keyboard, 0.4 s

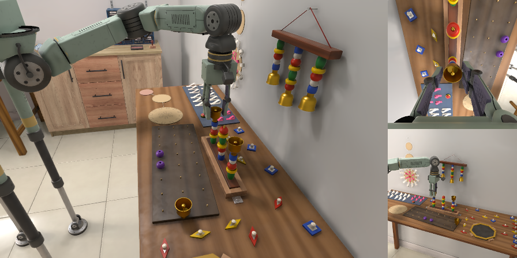R 70 325 606, 0 100 0, -98 0 -22, 42. Base. Camera 468, 1 54 84, 100 -1 0

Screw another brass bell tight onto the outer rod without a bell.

> a1 q52
